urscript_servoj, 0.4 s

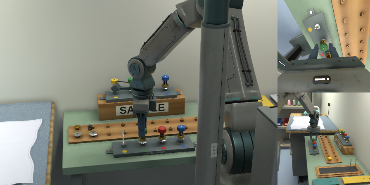R joints 5 28 32 116 -21 42 -30, 471 163 71, 0 0 -100, 94 -34 0, 37. Torso joints 508. Base. Camera -845 465 791, 90 -20 -40, -22 -97 -2
servoj([0.0846, 0.4805, 0.5621, 2.0273, -0.3688, 0.7354, -0.5246])
rq_move(170)
set_torso([0.508])
set_base([0.000, 0.000, 0.0000])

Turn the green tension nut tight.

servoj([0.2437, 0.5409, 0.7701, 2.0285, -0.5242, 0.7790, -1.2619])
set_base([0.000, 0.000, -0.0002])
